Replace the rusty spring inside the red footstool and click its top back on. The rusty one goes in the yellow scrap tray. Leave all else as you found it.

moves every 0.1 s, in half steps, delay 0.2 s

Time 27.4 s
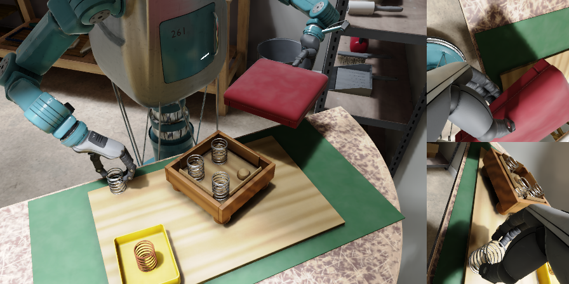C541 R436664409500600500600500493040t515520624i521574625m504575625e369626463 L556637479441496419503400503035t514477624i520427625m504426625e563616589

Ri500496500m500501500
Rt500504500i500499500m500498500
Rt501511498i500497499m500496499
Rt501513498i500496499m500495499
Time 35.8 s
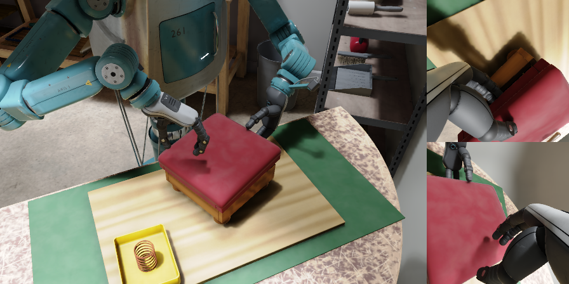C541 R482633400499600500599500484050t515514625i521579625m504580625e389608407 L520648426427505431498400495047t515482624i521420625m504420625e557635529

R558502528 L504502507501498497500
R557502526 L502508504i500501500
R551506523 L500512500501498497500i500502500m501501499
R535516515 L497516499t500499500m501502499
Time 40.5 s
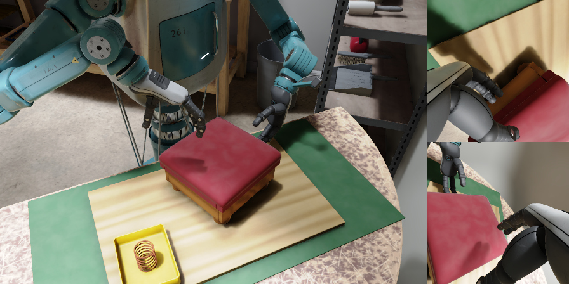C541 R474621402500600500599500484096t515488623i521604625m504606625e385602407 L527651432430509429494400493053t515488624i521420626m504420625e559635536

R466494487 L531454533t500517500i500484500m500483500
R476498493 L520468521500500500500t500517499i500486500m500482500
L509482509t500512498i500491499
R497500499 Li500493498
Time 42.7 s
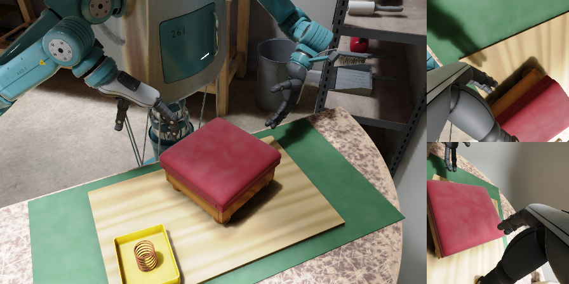C541 R463619398500600500599500484096t515488623i521604625m504606625e379607414 L536640442430509429494400493096t515512623i521394624m504394626e566631545

done
